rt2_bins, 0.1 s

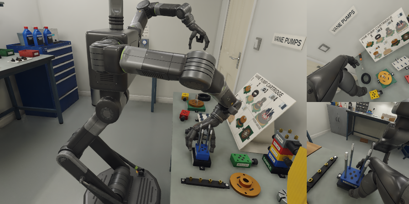R 404 -237 48, -2 -42 -91, -100 2 1, 72, tips 15 3 125, 24 90 126, 6 91 126, -10 41 66, -21 39 59. L 412 300 382, 0 0 -100, -100 0 0, 72, tips 15 -4 124, 24 -90 125, 6 -91 125, -10 -40 66, -21 -39 60. Base. Camera 245 -865 530, -7 91 -41, 99 9 4

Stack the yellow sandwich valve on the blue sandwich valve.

0 128 128 128 128 128 128 64 128 128 128 128 128 128 128 128 128 128 128 128 128 128 128 128 129 125 127 128 128 63 128 128 128 128 128 128 128 128 128 128 128 128 128 128 128 128 128 128
